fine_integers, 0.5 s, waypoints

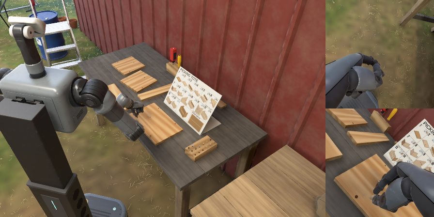R 530 -216 861, -1 -6 -100, 88 -47 2, 0, tips 17 37 124, 24 54 125, 6 45 65, -13 42 58. L 387 273 881, 24 -81 -54, -22 -59 78, 0, tips 35 -78 94, 29 -109 121, 6 -41 65, -13 -37 60. Base. Camera -696 -720 2048, 73 19 -66, 24 -97 -1
53015,-21638,86056,26510,15937,-587,0,1722,3652,12378,2413,5437,12503,560,4472,6481,-1345,4210,5840,38653,27278,88111,21652,-1090,3955,0,3492,-7756,9390,2944,-10930,12110,560,-4052,6497,-1300,-3738,5967,0,0,0

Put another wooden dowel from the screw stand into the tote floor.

53979,-19202,84478,26528,15909,-533,0,2002,4481,12153,2313,4639,12207,560,4474,6472,-1323,4134,5904,38604,27349,88180,21654,-1095,3986,0,3516,-7782,9420,2943,-10950,12103,560,-4052,6550,-1333,-3737,5961,-34,-1,-4
